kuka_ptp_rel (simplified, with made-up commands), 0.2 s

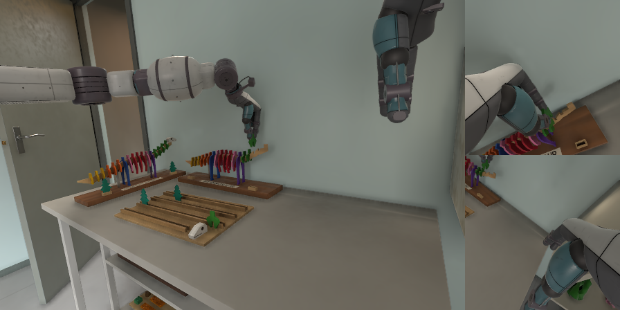R joints 44 139 -41 116 -32 21 155, 518 -620 326, 0 0 -100, 100 0 0, 119, tips 21 -14 152, 30 130 154, 6 130 155. L joints 122 4 -88 61 58 -71 60, 947 -177 239, 3 0 -100, -100 6 -3, 2, tips 21 -41 153, 24 -71 155, 9 -55 79. Torso joints 386. Base. Camera 90 -601 338, 84 51 -18, 51 -86 -6

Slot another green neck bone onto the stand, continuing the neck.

R: PTP_REL {A1 0.04, A2 0.09, A3 -0.01, A4 0.10, A5 0.01, A6 -0.04, A7 0.03}
L: PTP_REL {A1 -0.75, A2 -0.82, A3 -0.39, A4 -1.56, A5 -1.18, A6 -0.13, A7 1.45}
L: GRIP(0.0)
